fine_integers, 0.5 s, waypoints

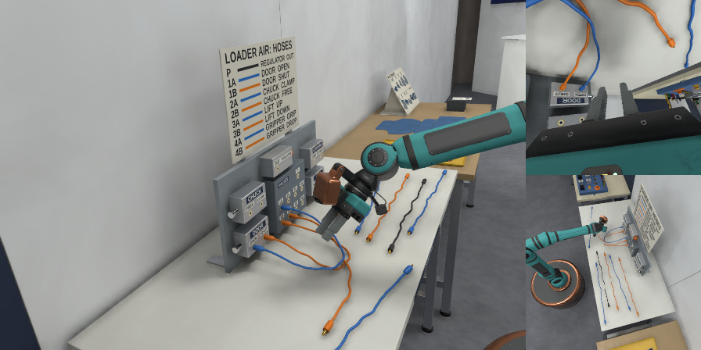R 590 406 137, 33 61 -71, -88 47 0, 24. Camera 63 1135 650, 66 -66 -36, -73 -68 -8
58950,40556,13664,-12462,20824,5041,2442

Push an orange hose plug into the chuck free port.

51268,48648,11683,-16033,18698,6708,2442
